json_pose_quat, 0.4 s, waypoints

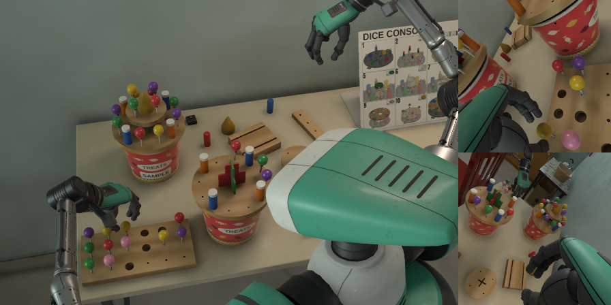R 478 -370 357, -1 0 -100, 49 87 -1, 22, tips 15 28 125, 24 65 126, 7 65 126, -10 40 66, -22 40 59. L 590 184 86, 0 0 -100, -16 99 0, 32, tips 15 -23 124, 24 -70 125, 6 -71 125, -10 -40 66, -21 -39 59. Base. Camera -137 486 1126, 51 -45 -73, -66 -75 0
{"right": {"position": [0.478, -0.370, 0.357], "rotation": [0.004, -0.256, -0.967, 0.003], "gripper": 0.022, "thumb": [0.015, 0.028, 0.125], "index": [0.024, 0.065, 0.126], "middle": [0.007, 0.065, 0.126], "ring": [-0.010, 0.040, 0.066], "little": [-0.022, 0.040, 0.059]}, "left": {"position": [0.590, 0.184, 0.086], "rotation": [0.001, 0.079, -0.997, -0.002], "gripper": 0.032, "thumb": [0.015, -0.023, 0.124], "index": [0.024, -0.070, 0.125], "middle": [0.006, -0.071, 0.125], "ring": [-0.010, -0.040, 0.066], "little": [-0.021, -0.039, 0.059]}, "base": [0.000, 0.000, 0.000]}

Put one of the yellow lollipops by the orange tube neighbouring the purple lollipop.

{"right": {"position": [0.479, -0.370, 0.357], "little": [-0.021, 0.040, 0.059]}, "left": {"position": [0.589, 0.183, 0.069], "rotation": [0.000, 0.079, -0.997, -0.002], "thumb": [0.015, -0.024, 0.124], "little": [-0.022, -0.039, 0.059]}}
